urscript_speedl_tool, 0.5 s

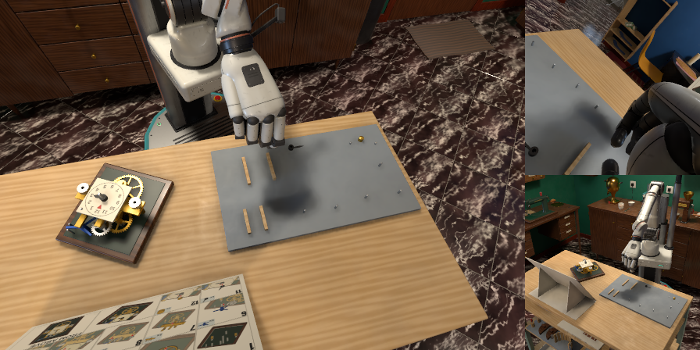R 25 538 404, 2 100 -7, 43 -7 -90, 8, tips 24 46 154, 25 88 157, 9 62 105, -14 57 93, -31 56 84. Base. Camera 661, 4 87 49, 100 -5 0

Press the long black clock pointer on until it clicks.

speedl(in_tool([0.095, 0.004, 0.042, -0.01, 0.06, -0.70]), a=5)
rq_move(239)
set_thumb([0.000, 0.000, 0.000])
set_index([0.000, 0.000, 0.000])
set_middle([0.000, 0.000, 0.000])
set_ring([0.000, 0.000, 0.000])
set_little([0.000, 0.000, 0.000])
set_base([0.000, 0.000, 0.000])
